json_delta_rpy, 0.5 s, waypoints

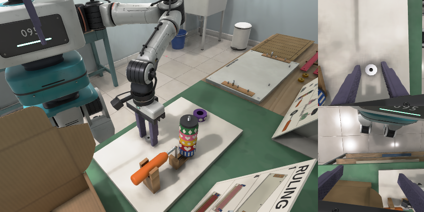R 301 -49 380, 0 0 -100, 0 100 0, 128. L 465 208 33, 0 0 -100, -98 -21 0, 48. Base. Camera 889 10 549, -67 39 -63, 54 84 -5

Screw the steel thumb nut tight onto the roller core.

{"right": {"position": {"x": -0.1, "y": 0.0, "z": 0.0}}, "left": {"position": {"x": -0.1, "y": -0.1, "z": -0.2}, "grip": 0.12}}
